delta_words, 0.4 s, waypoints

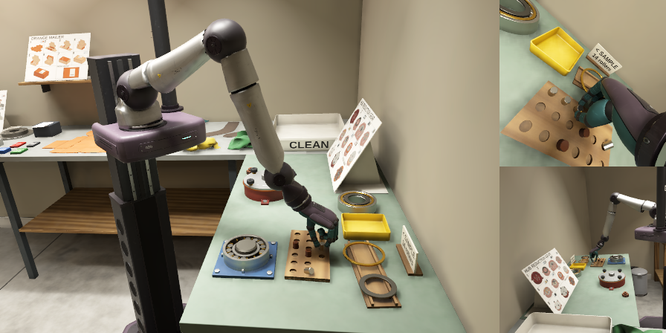R 168 579 871, 0 100 0, 99 0 -12, 4, tips 15 32 125, 16 60 126, 6 43 74, -10 40 66, -22 39 60. Base. Camera 1461, -2 37 93, 100 6 0

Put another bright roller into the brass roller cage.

R left 24 up 30 near 7 ccw 3 close 4t501512495i502488495m500500497r500500497l501500497 B500500500
